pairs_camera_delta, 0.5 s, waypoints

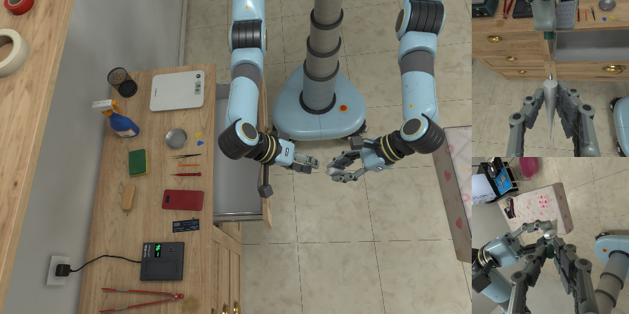R 188 19 807, 80 24 55, -57 3 82, 10. L 262 43 860, -58 40 71, -1 -87 49, 17. Camera 1878, -17 -36 -92

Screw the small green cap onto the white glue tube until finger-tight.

R: position x=+14 y=+7 z=+8 rotation rx=-0.2 ry=+0.2 rz=+0.4 grip=-3 | L: position x=+0 y=+0 z=+0 grip=-3
